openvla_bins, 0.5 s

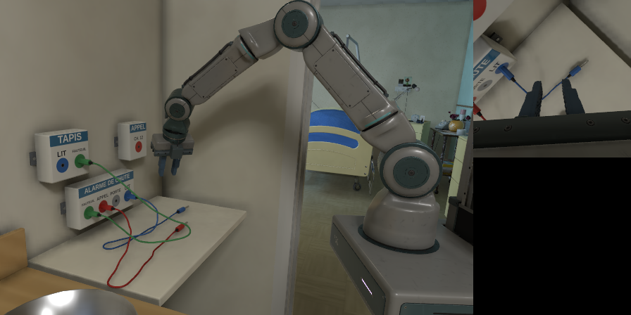R -205 40 1021, -26 80 54, 87 -5 49, 28. Base. Camera 408, 5 -98 -20

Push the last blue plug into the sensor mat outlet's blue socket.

143 132 160 125 200 143 65 128 128 128
